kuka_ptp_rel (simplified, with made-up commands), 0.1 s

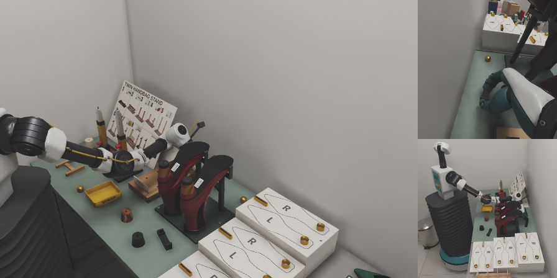R joints 38 34 46 -16 -85 136, 451 -685 53, 32 -37 -87, -81 -58 -5, 26, tips 15 26 124, 23 67 125, 6 67 126, -10 40 66, -21 39 60. Torso joints 294. Base. Camera -947 -849 1076, 85 11 -52, 12 -99 0

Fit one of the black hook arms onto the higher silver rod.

PTP_REL {A1 0.56, A2 -0.34, A3 -1.78, A4 -0.33, A5 1.06, A6 0.24}
GRIP(17.6)
SET_thumb({thumb_x 0.0, thumb_y 2.6, thumb_z 0.0})
SET_index({index_x 0.0, index_y -2.0, index_z 0.0})
SET_middle({middle_x 0.0, middle_y -2.5, middle_z 0.0})
